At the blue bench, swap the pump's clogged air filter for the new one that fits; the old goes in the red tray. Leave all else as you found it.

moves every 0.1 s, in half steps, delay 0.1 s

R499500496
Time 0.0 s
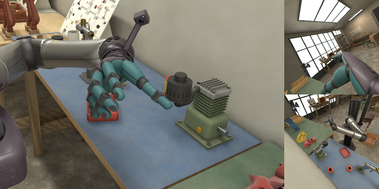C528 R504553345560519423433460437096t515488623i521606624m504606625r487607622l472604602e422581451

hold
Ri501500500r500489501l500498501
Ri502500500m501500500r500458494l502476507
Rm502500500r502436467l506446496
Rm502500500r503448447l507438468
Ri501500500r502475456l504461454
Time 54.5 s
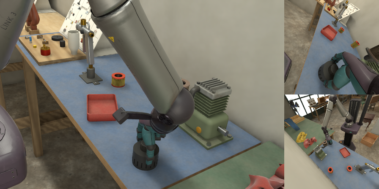C528 R512621399500600500481500598060t515508624i523583626m506583625r490543556l478542551e475497354

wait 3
Rt501521498i499490499m500489498
Rt500506500i500497500m500497500
Rt500499500i500501500m500501500
Rt500497500i500503500m500503500
Rt500495500i500505500m500505500
R500500500t500492500i500510500m500509500r500500503l500500503
Rt500495500i500506500m500506500r500499504l500499504
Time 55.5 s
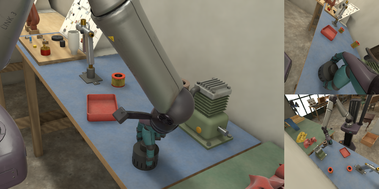C528 R512621399500600500481500598069t515504624i524588626m506588626r490543556l478542551e475497354

Rt500498500r501496505l501497506
Rt500501500r500498505l501498503
R498498499r500500504e498494527
Rr500501503l500500502e496490552
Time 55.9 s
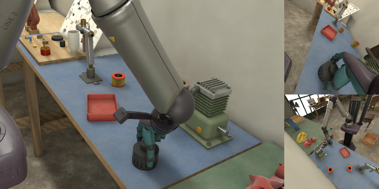C528 R512621399500600500481500598077t515500624i524593626m506592626r490540562l478540557e475497354

Rr500500502e495490571
Rr500500502e495492580
Rl500500501e494496582
Rr500500501e494498584
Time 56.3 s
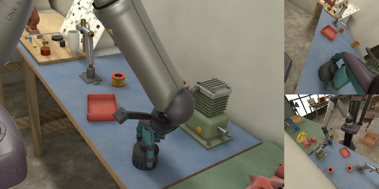C528 R512621399499600500481500598077t515501624i524593626m506592626r490541565l478540558e474496363

Re492502584
Rl501499501e493506586
Re493512586
Re493516588
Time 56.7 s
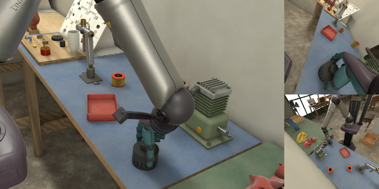C528 R512621399500600500481500598077t515501624i524593626m506592626r490541566l479539559e473496376

Re493522590
Re492528593
Re493534595
Re491540597
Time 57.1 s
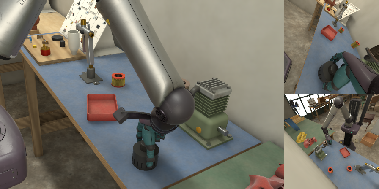C528 R512621399499600500481500598077t515501624i524593626m506592626r490541566l479539560e472499390

Re492546599
R500490498e487538581
R500472500e477514549
R500446498500502500500e467484516
